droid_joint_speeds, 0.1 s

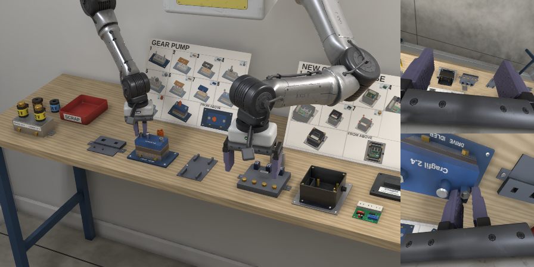R joints -45 45 -34 110 2 -50 32, 2 -304 89, 0 0 -100, 36 -93 0, 17. L joints 53 34 -48 85 57 -103 36, 585 258 414, 0 0 -100, 0 -100 0, 94. Torso joints 751. Base. Camera 1737 584 1206, -80 -31 -51, -34 94 -4

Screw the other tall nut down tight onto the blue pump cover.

[0.46, 0.40, -0.70, 0.01, -0.08, 0.04, -1.29, 0.82, 0.00, 0.00, 0.00, 0.00, 0.00, 0.00, 0.00, 0.00, 0.000, 0.000, 0.000, 0.00]
